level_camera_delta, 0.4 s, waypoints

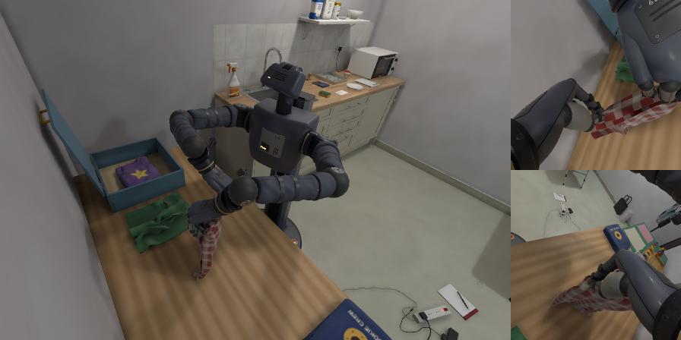R -63 620 607, -5 100 2, 93 6 -35, 0, tips 13 44 124, 21 47 124, 5 54 127, -12 47 122, -27 49 109. L -105 599 465, -5 100 1, 99 5 -15, 0, tips 16 -37 125, 21 -49 125, 8 -50 125, -12 -47 122, -28 -49 109. Base. Camera 1690, 5 62 78, 100 -9 0

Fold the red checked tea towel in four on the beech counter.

R527525502500500502500t509541474i497479488m500483491r500500500l500501500 L530525500500500502500t506457475i498524487m497510494r500500500l500499500
